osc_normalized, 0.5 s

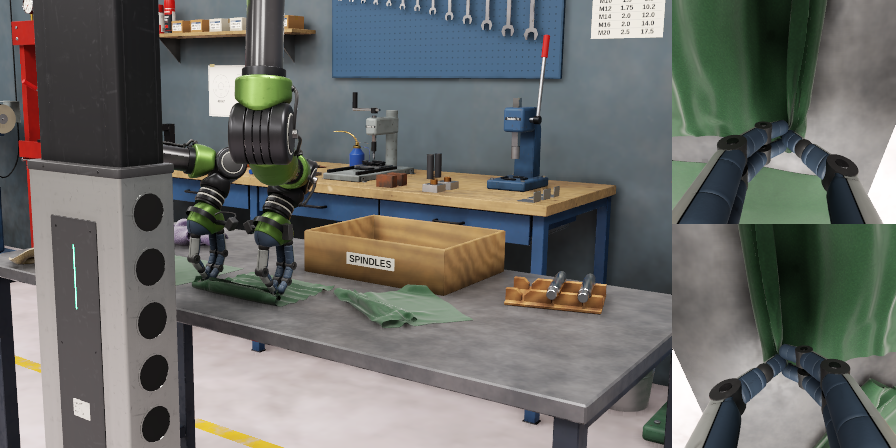R 228 -97 38, 3 0 -100, 100 -3 3, 0, tips 0 -6 145, 12 3 147, -12 4 147. L 231 99 38, 3 0 -100, -100 2 -3, 0, tips 0 7 146, 12 -4 147, -12 -3 147. Base. Camera -1036 -1194 458, 79 59 -17, 60 -80 0

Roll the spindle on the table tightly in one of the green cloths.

[0.024, 0.002, -0.013, 0.009, -0.010, 0.000, 1.00, 0.000, 0.000, 0.000, 0.000, 0.000, 0.000, 0.000, 0.000, 0.000, 0.028, 0.000, -0.013, -0.005, -0.018, 0.001, 1.00, 0.000, 0.000, 0.000, 0.000, 0.000, 0.000, 0.000, 0.000, 0.000, 0.000, 0.000, 0.000]
